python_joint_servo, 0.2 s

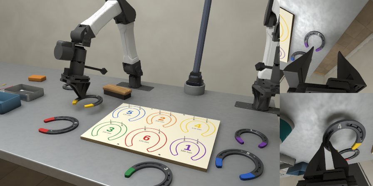R joints -14 11 109 45 90 -1, 384 -380 32, 25 -6 -97, 23 97 0, 18. L joints -7 -2 110 68 91 14, 295 320 93, 7 2 -100, -35 94 0, 75. Camera 1122 270 404, -83 -42 -35, -46 89 1
right.servo_j([-0.242, 0.198, 1.905, 0.777, 1.571, -0.010])
right.gripper.move(0.018)
left.servo_j([-0.116, -0.040, 1.919, 1.191, 1.587, 0.242])
left.gripper.move(0.075)

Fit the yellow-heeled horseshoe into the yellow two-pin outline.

right.servo_j([-0.222, 0.184, 1.899, 0.802, 1.577, 0.009])
right.gripper.move(0.008)
